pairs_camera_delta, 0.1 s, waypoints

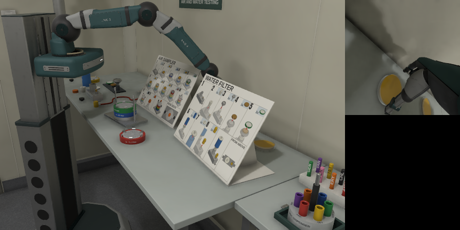R 262 9 1421, -2 99 14, 95 -3 32, 70, tips 15 -12 123, 16 102 125, 6 43 74. Base. Camera 1412, 0 -93 -36

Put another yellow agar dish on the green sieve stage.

position x=-3 y=+19 z=+2 rotation rx=-0.5 ry=+0.1 rz=-1.6 grip=+1 thumb thumb_x=+0 thumb_y=+0 thumb_z=+0 index index_x=+0 index_y=+3 index_z=-1 middle middle_x=+0 middle_y=+1 middle_z=-1 | base forward=+0 left=+0 turn_left=+0.0
